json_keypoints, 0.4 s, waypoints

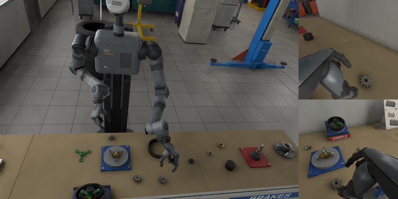R 368 -64 100, 28 53 -80, 82 -56 -8, 35, tips 17 11 124, 27 82 125, 6 44 75, -13 40 67. L 651 295 61, 49 -26 -83, -35 -93 8, 34, tips 17 -12 124, 27 -81 125, 6 -44 75, -13 -40 67. Base. Camera 1277 1 1034, -77 16 -62, 10 99 13
{"right": {"points": [334.6, -127.1, 195.9, 345.2, -48.2, 102.0, 390.8, -79.2, 97.4], "thumb": [16.7, 10.9, 123.8], "index": [26.7, 81.6, 124.8], "middle": [5.6, 43.8, 75.3], "ring": [-13.1, 40.2, 66.8]}, "left": {"points": [591.4, 325.4, 160.6, 641.2, 269.4, 63.1, 660.3, 319.8, 58.9], "thumb": [16.6, -11.8, 123.6], "index": [26.7, -81.2, 125.1], "middle": [5.6, -43.6, 74.9], "ring": [-13.1, -40.1, 66.5]}, "base": [0.0, 0.0, 0.000]}

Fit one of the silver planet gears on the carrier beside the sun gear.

{"right": {"points": [334.4, -127.2, 195.9, 345.1, -48.3, 102.0, 390.6, -79.2, 97.4], "thumb": [16.8, 10.8, 123.8], "index": [26.4, 81.7, 124.8], "middle": [5.6, 43.9, 75.9], "ring": [-13.1, 40.2, 66.1]}, "left": {"points": [623.4, 295.8, 130.1, 681.7, 247.1, 33.2, 692.7, 300.8, 28.5], "thumb": [16.6, -10.8, 123.6], "index": [26.6, -81.2, 125.1], "middle": [5.6, -43.6, 75.0], "ring": [-13.3, -40.7, 66.8]}}
